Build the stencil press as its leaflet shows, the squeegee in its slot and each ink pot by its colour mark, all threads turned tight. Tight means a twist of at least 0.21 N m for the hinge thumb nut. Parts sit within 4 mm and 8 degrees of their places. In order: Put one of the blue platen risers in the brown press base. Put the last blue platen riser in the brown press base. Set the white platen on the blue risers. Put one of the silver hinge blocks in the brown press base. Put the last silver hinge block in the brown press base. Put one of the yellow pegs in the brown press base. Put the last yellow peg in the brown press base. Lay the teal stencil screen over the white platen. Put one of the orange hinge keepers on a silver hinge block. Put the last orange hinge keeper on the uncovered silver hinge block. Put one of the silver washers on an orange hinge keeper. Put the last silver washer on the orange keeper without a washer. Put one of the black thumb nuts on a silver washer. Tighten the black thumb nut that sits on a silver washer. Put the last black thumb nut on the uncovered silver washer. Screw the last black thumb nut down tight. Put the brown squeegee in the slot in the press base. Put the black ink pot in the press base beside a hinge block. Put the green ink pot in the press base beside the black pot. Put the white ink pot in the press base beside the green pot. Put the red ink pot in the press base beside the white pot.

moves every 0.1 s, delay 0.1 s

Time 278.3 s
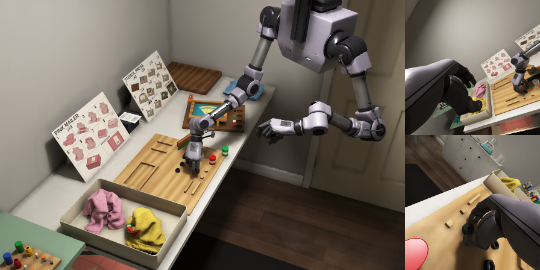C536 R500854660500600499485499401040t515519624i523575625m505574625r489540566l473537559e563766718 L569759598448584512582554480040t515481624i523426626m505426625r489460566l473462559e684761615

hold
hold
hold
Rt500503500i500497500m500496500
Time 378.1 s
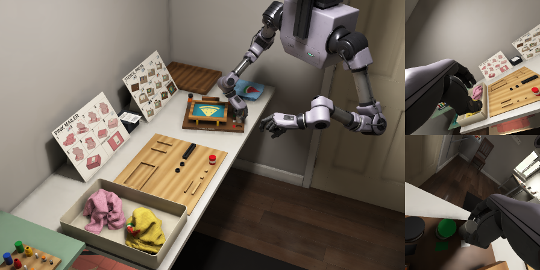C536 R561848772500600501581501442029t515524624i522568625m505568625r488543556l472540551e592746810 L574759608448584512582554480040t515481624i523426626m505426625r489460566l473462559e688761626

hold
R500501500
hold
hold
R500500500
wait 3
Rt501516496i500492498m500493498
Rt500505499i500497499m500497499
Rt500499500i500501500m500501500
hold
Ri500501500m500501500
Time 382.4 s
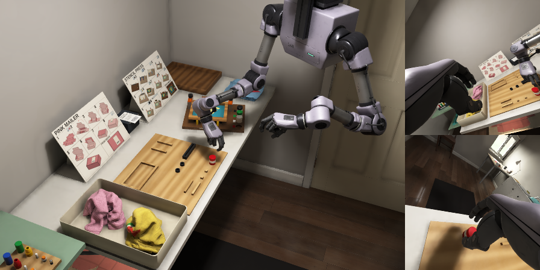C536 R523837687500600500562500422047t515516624i523578625m505578625r489540566l473538560e574770740 L574759608448584512582554480040t515481624i523426626m505426625r489460566l473462559e688761626

R495519487500502501500
R499516497
hold
hold
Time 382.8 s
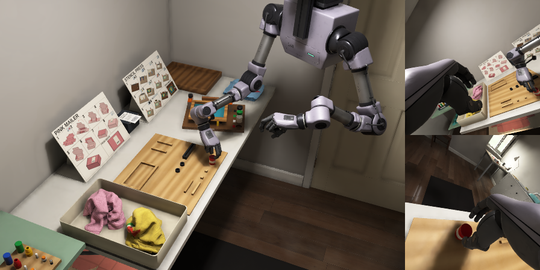C536 R520843678500600500560500420047t515516624i523578625m505578625r489540566l473538560e568767731 L574759608448584512582554480040t515481624i523426626m505426625r489460566l473462559e688761626

hold
R500505501
R500510501500500499500
R500512500
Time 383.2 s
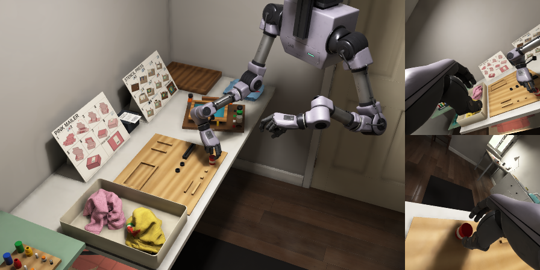C536 R520845679499600500560500420047t515516624i523578625m505578625r489540566l473538560e568767731 L574759608448584512582554480040t515481624i523426626m505426625r489460566l473462559e688761626

R499510500
R500509500
R500507500
hold
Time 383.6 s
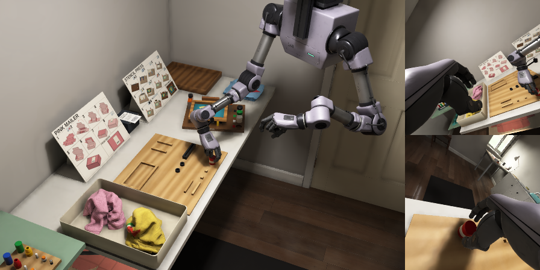C536 R520849679500600500560500420047t515516624i523578625m505578625r489540566l473538560e566766729 L574759608448584512582554480040t515481624i523426626m505426625r489460566l473462559e688761626

R500501500
hold
Rt500504500i500497500m500496500
Rt500507500i499494500m500493500
Rt500510500i499491500m500490500
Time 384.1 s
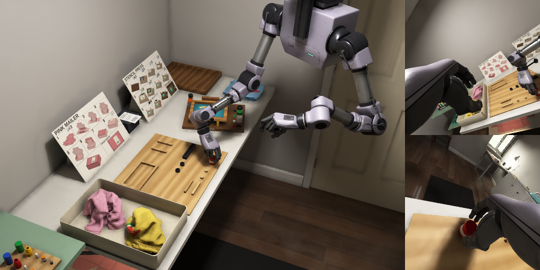C536 R520849679500600500560500420043t515518624i523576625m505576625r489540566l473538560e565766729 L574759608448584512582554480040t515481624i523426626m505426625r489460566l473462559e688761626

Rt500510500i499489500m500495500
Rt500503500i500496500m500495500
Ri500499500m500497499
Rt501510498i500496499m500494498r500500498l500500498
Rt502519495i499492498m500491497r500500497
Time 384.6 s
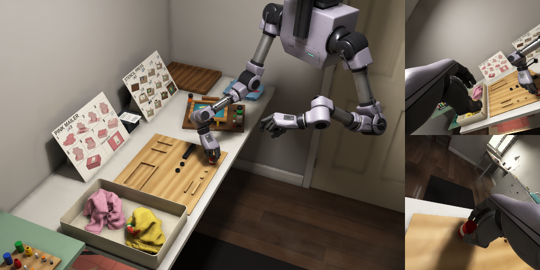C536 R520849679500600500560500420031t515523625i522569626m505569626r489540566l473538560e566766729 L574759608448584512582554480040t515481624i523426626m505426625r489460566l473462559e688761626

Rt502522493i499491497m500490496l500500497
Rt502522493i499489497m500488496r500500497
Rr500500497l500500498
Rt501521494l500500498
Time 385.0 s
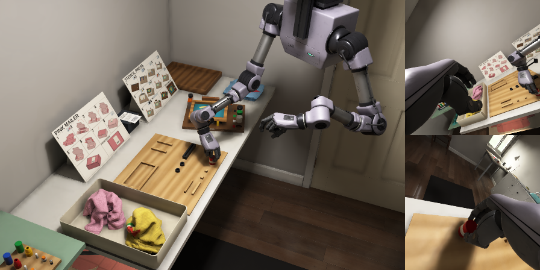C536 R520849679500600500560500420028t515525624i522569625m505568625r489540562l473538556e566766729 L574759608448584512582554480040t515481624i523426626m505426625r489460566l473462559e688761626

Rr500500497l500500498
R500495500
R500485500t502521494r500501497l500501498
R502473503
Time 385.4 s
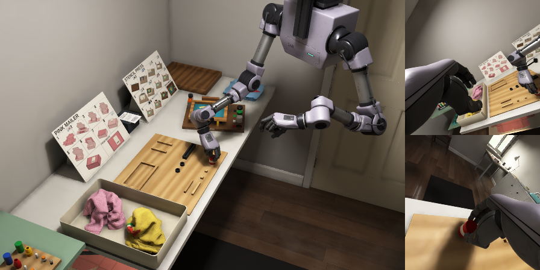C536 R520848679500600500560500420028t515525624i522568625m505568626r489540559l473538554e566766729 L574759608448584512582554480040t515481624i523426626m505426625r489460566l473462559e688761626

R504462508
R510460521r500501498l500501498
R518466537500499500500
R526478551
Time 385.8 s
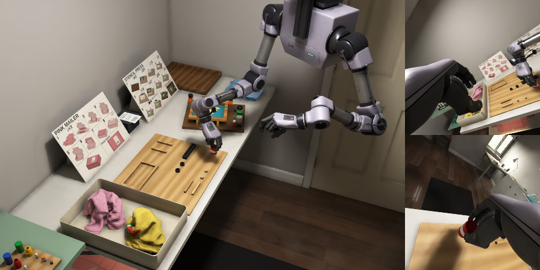C536 R522833684499600500560500420028t515525624i522568625m505568626r488542556l472539552e573769736 L574759608448584512582554480040t515481624i523426626m505426625r489460566l473462559e688760626

R530491557500499499500
R531498560
R531501561500499499500
R530501560
